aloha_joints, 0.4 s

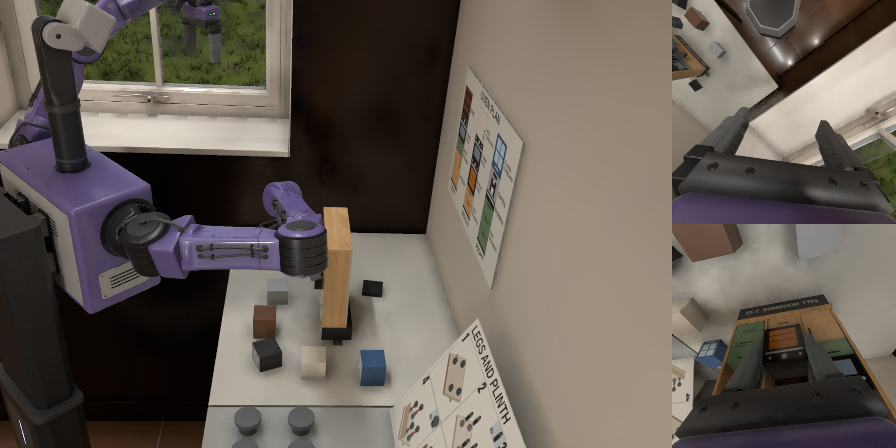R joints 105 59 66 120 -81 -100 137, 489 -274 149, 29 -27 -92, 68 73 -1, 56. L joints 153 3 18 44 45 -144 68, 526 201 565, 0 0 -100, 0 100 0, 94. Torso joints 828. Base. Camera -461 -1190 1069, 64 57 -51, 69 -72 5
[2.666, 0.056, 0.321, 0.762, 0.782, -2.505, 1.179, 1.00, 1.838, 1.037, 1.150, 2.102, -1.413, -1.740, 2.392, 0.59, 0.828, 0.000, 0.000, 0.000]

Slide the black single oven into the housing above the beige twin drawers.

[2.666, 0.055, 0.321, 0.762, 0.783, -2.506, 1.180, 1.00, 1.840, 1.037, 1.150, 2.102, -1.410, -1.742, 2.393, 0.78, 0.828, 0.000, 0.000, 0.000]
